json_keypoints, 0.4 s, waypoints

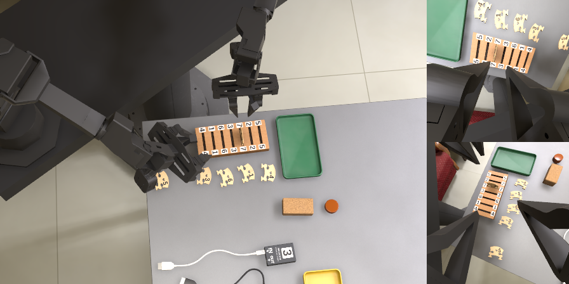R 417 -176 168, 9 65 -75, 99 -3 10, 58. L 401 -31 138, 19 -18 -96, -54 -84 5, 24. Camera 847 -496 1688, -26 22 -94, 63 78 1
{"right": {"points": [406.0, -254.7, 258.5, 378.5, -175.3, 164.4, 456.0, -177.7, 172.0]}, "left": {"points": [377.3, -9.3, 253.3, 388.5, -49.2, 138.6, 412.6, -12.0, 136.5]}}

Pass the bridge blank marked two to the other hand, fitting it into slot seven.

{"done": true}
